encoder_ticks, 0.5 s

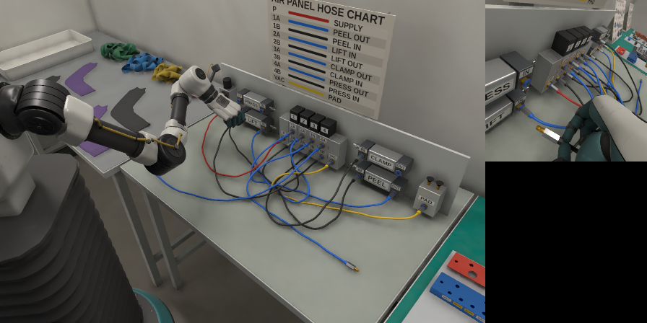R joints 19 38 84 -3 -107 113, 411 -598 103, 19 -13 -97, -55 -83 0, 0, tips 18 35 107, 19 51 108, 7 45 63, -10 43 56, -22 42 51. Torso joints 359. Base. Camera -731 -612 854, 78 0 -63, -6 -100 -7
2268,2486,3000,2013,829,3337,0,18,35,107,19,51,108,7,45,63,-10,43,56,-22,42,51,359,0,0,2048

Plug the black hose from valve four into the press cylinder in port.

2423,2476,2754,1957,862,3384,0,19,51,98,22,36,97,7,45,63,-10,43,56,-21,42,51,359,0,0,2048
